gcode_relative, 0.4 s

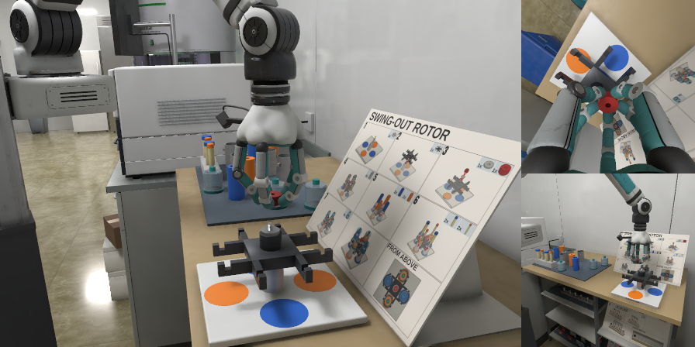R 278 -538 161, 0 0 -100, 83 -56 0, 25, tips 0 -21 146, 20 -7 146, 12 17 146, -12 17 146, -20 -6 146. Base. Camera -87 -1059 376, 53 80 -27, 83 -56 -3

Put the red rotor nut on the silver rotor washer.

G91 G1 X-20.0 Y-20.8 Z-10.3 A0.0 B-0.1 C5.9 S10.7
M100 (little) 1.0 -1.5 -0.1
